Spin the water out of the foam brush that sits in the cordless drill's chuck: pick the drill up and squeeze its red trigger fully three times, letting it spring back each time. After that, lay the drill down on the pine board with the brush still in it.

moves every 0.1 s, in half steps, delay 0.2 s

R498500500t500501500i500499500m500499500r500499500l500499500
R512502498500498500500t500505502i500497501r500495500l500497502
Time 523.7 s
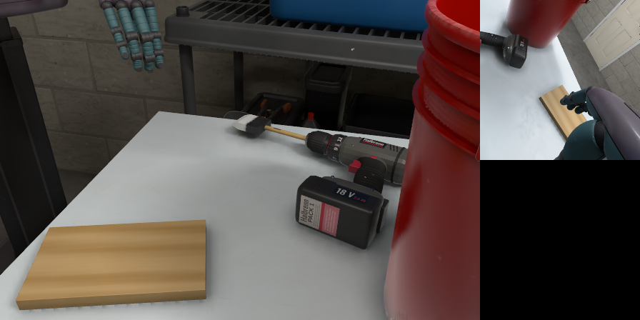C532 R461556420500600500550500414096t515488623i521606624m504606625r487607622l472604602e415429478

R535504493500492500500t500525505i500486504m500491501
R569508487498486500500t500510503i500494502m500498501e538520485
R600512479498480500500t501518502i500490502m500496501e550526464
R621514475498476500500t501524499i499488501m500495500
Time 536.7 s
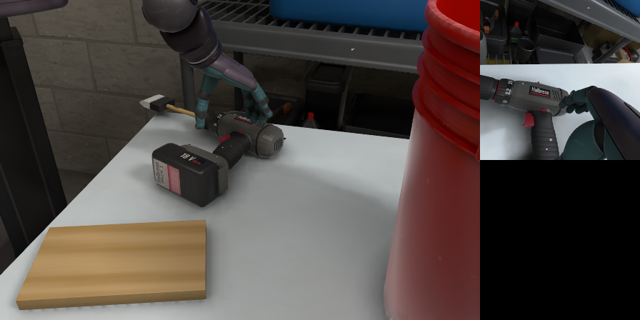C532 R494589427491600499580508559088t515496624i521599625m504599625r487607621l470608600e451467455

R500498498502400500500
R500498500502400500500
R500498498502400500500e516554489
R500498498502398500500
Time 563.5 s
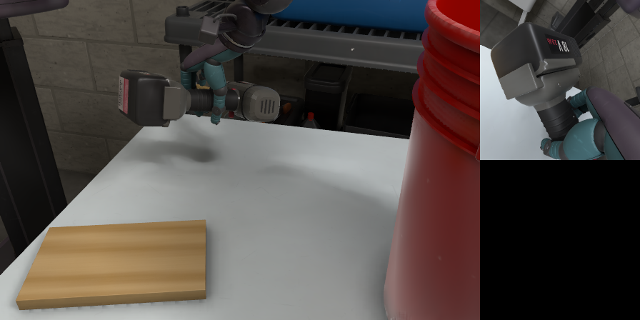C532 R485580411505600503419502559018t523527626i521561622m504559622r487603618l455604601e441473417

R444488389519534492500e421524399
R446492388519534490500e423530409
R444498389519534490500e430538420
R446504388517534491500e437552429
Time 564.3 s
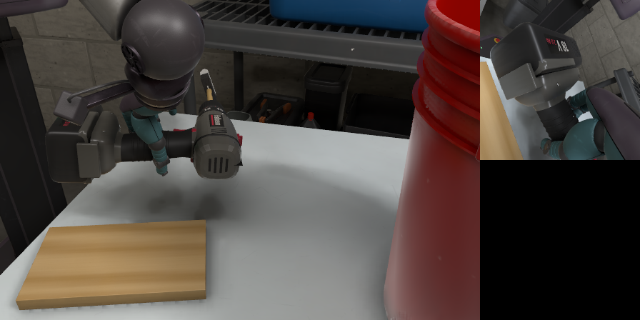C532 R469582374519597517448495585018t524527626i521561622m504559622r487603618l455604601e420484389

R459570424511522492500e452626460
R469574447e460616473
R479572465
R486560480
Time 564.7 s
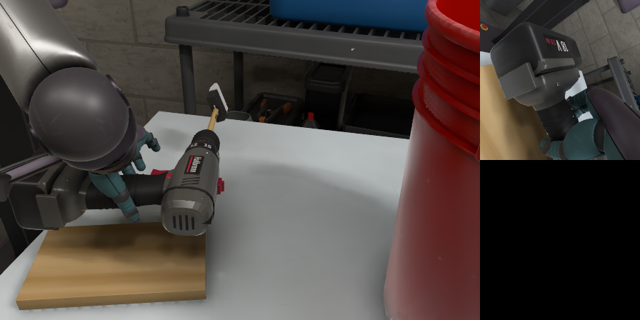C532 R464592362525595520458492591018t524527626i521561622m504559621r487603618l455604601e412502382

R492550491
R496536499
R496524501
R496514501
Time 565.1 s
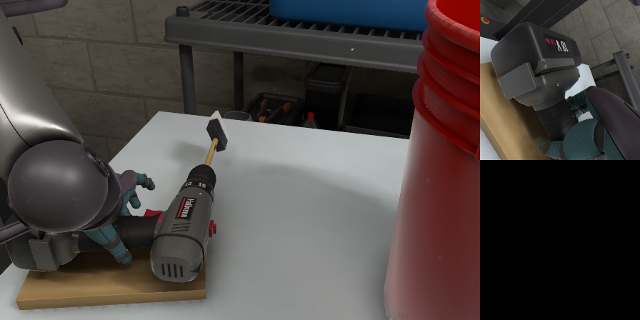C532 R462603358526594520460492591018t524527626i521561622m504559621r487603618l455604601e413516384

R494506501
Rr499500500e480516492
Re480512492
R495504505e480510492
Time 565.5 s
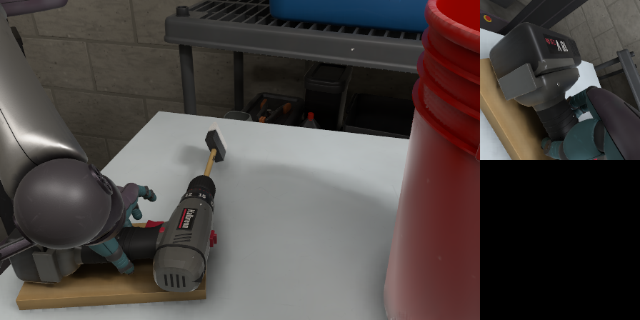C532 R462605357526595519460493591017t522528625i521561622m504559622r487603618l455604601e413519385

R495504507504500499500t506519496i499484494e485520497
Re482510491
Ri499485495
hold
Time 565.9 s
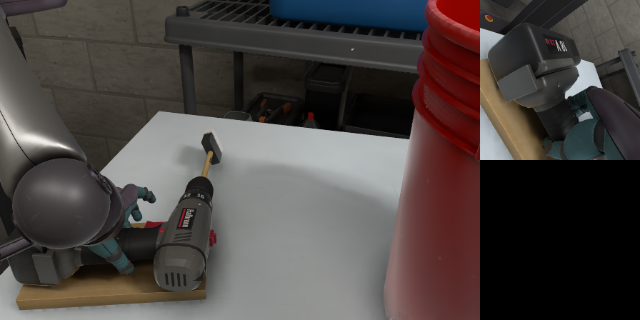C532 R462605357527595518460494592017t521529625i521562622m504560622r486603618l455604601e411520383

hold
hold
R498512509502500500500t505514497i500488496m500491494
Rt502505499i500496499m500497498
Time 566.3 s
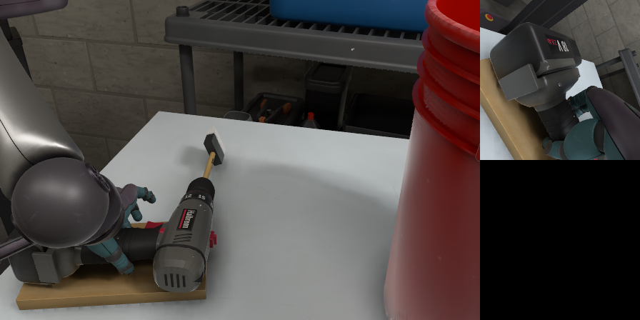C532 R462606357527595518460494592017t521529625i520562622m504560622r486603618l455604601e410520383

R498512509504500499500t500498500i500501500m500501500r500501500
Rt501496501i500502500m500503500r500504500
Rt501493501i500503500m500504499r500506499
R498508511t499477501i500518502m500518501r501504501l507501501
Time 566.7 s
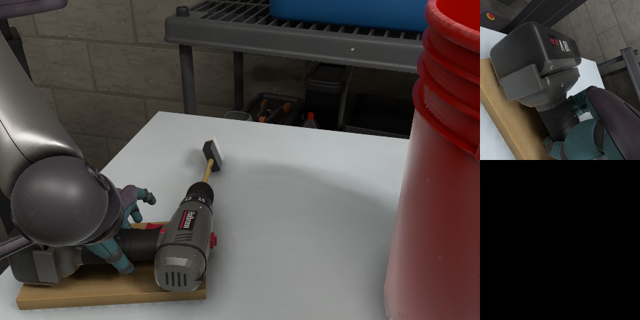C532 R462606357527595517461495592019t520530624i520566623m504562623r486604618l455604601e410520383

Rt496459499i500536501m500536501r501500502l511501501
Rt495450496i500533501m500535502r501499503l509500501
Rt496452491i500515500m500523500l508500500
Rt499471488i501504499m500508500l506500500
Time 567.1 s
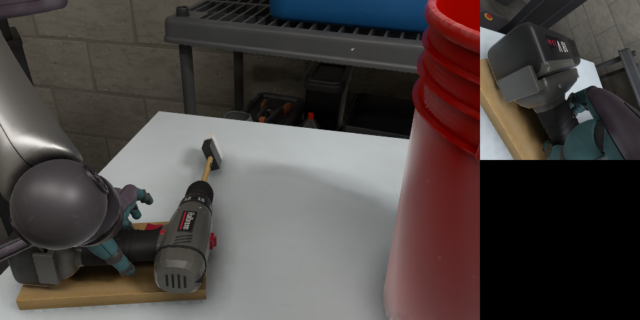C532 R462606357528594518461494592067t516510625i520594626m504590625r487608620l464605602e410520383

Rt500495497r500499501
Rt500512505l502500500
Rt501516508
Rt501512505l501500500
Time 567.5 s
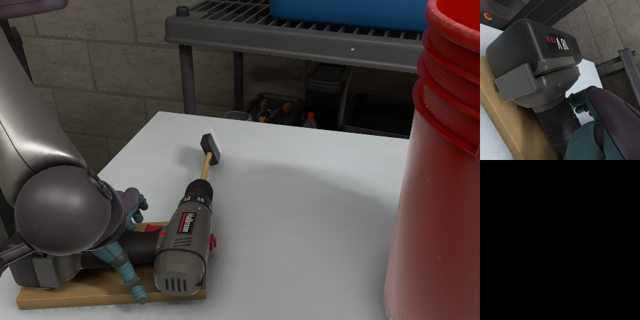C532 R462607358527594519460493592096t515474616i521600626m504604625r487608621l471605602e410522384

R496498503
R497492505t501507502
R497482505r500498500
R496464503t501507502
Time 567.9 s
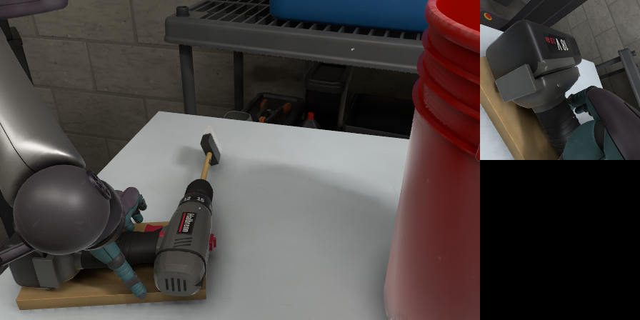C532 R462607358527594519460493592096t515486622i521599626m504604625r487607622l472605602e410521383

R494446503t500503501
R493420503t500499500
R489398508l500498501
R485384515
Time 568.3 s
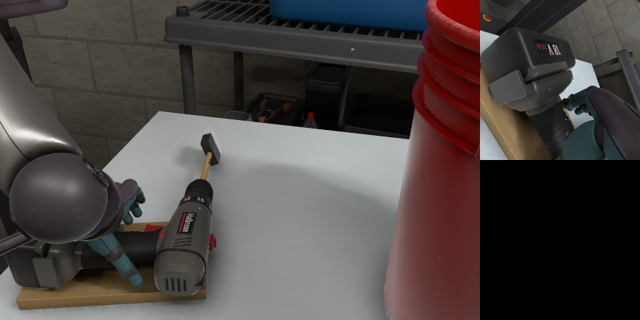C532 R462602358527594519460493591095t516492624i521599626m504604625r487605622l472605602e407513380

R478382523t500499500
R475396527
R473416528
R478446523
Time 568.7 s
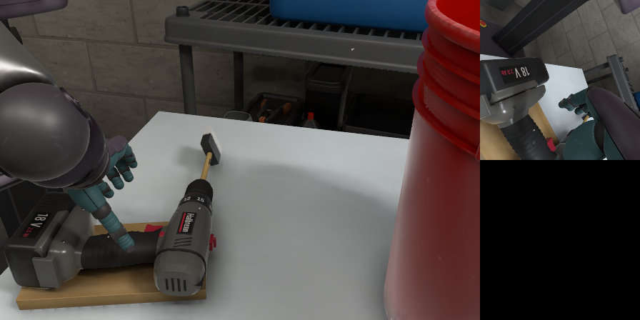C532 R460584360527594519460493592096t515490624i521599626m504604625r487605622l472603603e399496377

hold
hold
hold
hold
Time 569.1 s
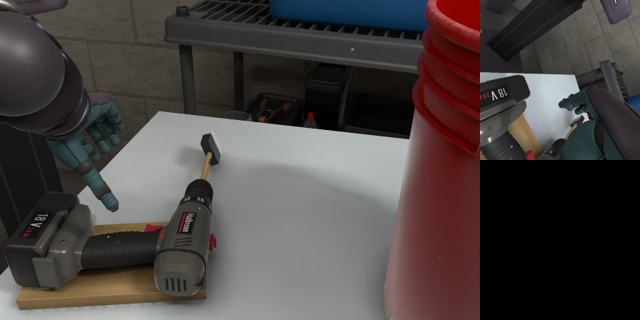C532 R457576363527594519460493592096t515489624i521599626m504604625r487605622l472603603e395489377

hold
hold
hold
R500500500
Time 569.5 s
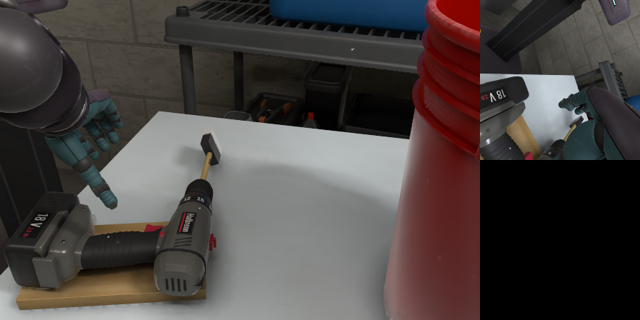C532 R457576363527594519460493592096t515489624i521599626m504604625r487605622l472603603e395488377

hold
hold
hold
R498498502
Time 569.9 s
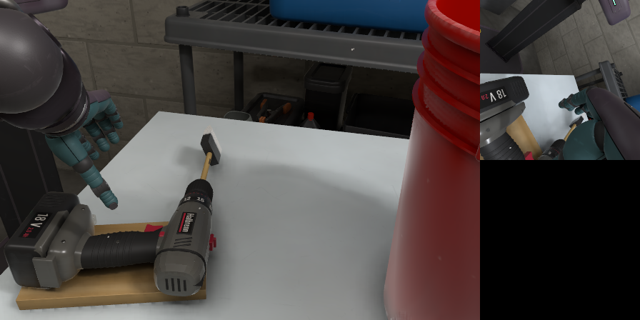C532 R457576363527594519460493592096t515489624i521599626m504604625r487605622l472603603e395489377

hold
hold
hold
hold
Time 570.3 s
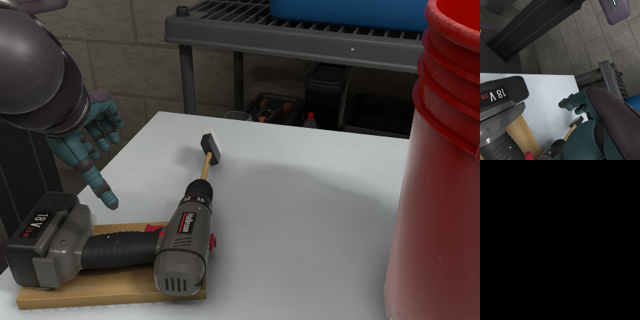C532 R457576363527594519460493591096t515489624i521599626m504604625r487605622l472603603e395489377

hold
hold
hold
hold
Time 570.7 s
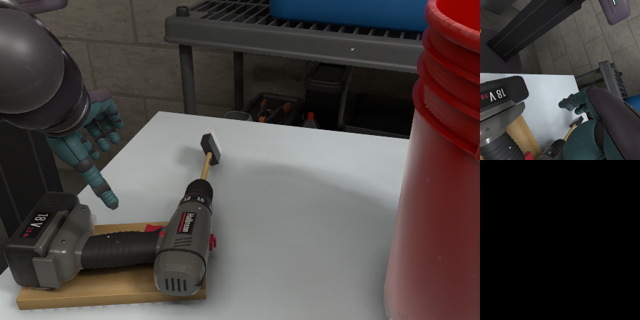C532 R457576363527594519460493592096t515489624i521599626m504604625r487605622l472603603e395489377

hold
hold
hold
hold
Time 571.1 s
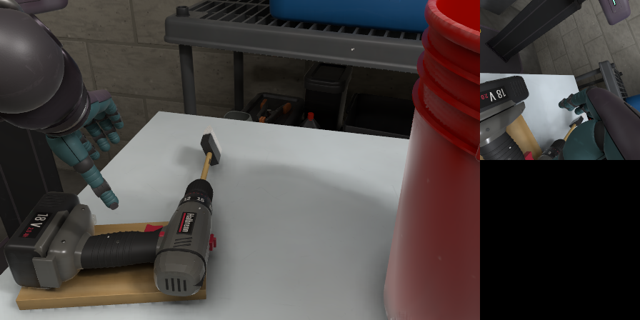C532 R457576363527594519460493592096t515489624i521599626m504604625r487605622l472603603e395489377

hold
hold
hold
hold
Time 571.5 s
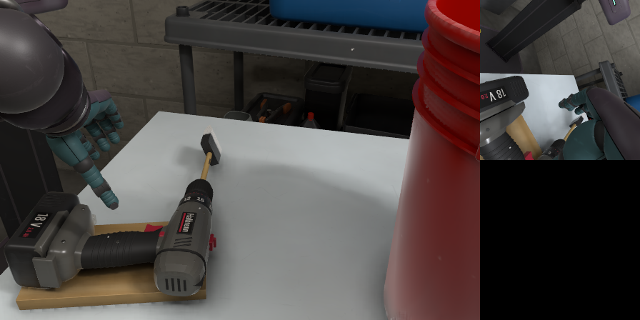C532 R457576363527594519460493592096t515489624i521599626m504604625r487605622l472603603e395489377

done
